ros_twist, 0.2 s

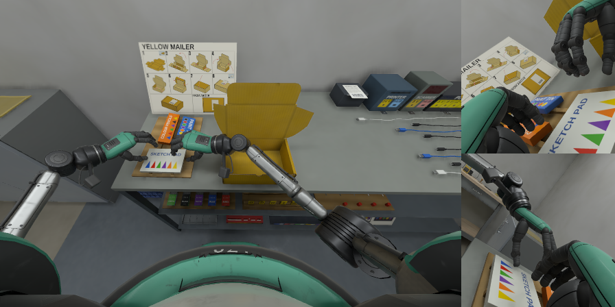R 418 170 920, 10 61 -78, 14 77 62, 37, tips 15 21 125, 21 73 126, 4 73 125, -12 74 121, -28 75 109. L 449 302 907, 37 -34 -86, -64 58 -51, 45, tips 15 -17 124, 21 -77 125, 3 -77 125, -13 -77 122, -27 -79 109. Base. Head 0 50. Camera 102 0 1360, 59 0 -80, 0 -100 0

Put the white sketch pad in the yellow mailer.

right_twist: {linear: {x: 0.003, y: 0.014, z: -0.006}, angular: {x: 0.00, y: 0.00, z: 0.00}}
right_gripper: {position: 0.037}
right_thumb: {thumb_x: 0.000, thumb_y: 0.000, thumb_z: 0.000}
right_index: {index_x: 0.000, index_y: 0.000, index_z: 0.000}
right_middle: {middle_x: 0.000, middle_y: 0.000, middle_z: 0.000}
right_ring: {ring_x: 0.000, ring_y: 0.000, ring_z: 0.000}
right_little: {little_x: 0.000, little_y: 0.000, little_z: 0.000}
left_twist: {linear: {x: 0.002, y: 0.000, z: -0.033}, angular: {x: 0.00, y: 0.00, z: 0.00}}
left_gripper: {position: 0.044}
left_thumb: {thumb_x: 0.000, thumb_y: 0.000, thumb_z: 0.000}
left_index: {index_x: 0.000, index_y: 0.000, index_z: 0.000}
left_middle: {middle_x: 0.000, middle_y: 0.000, middle_z: 0.000}
left_ring: {ring_x: 0.000, ring_y: 0.000, ring_z: 0.000}
left_little: {little_x: 0.000, little_y: 0.000, little_z: 0.000}
cmd_vel: {linear: {x: 0.000, y: 0.000}, angular: {z: 0.00}}
head: {pan: 0.00, tilt: 0.00}
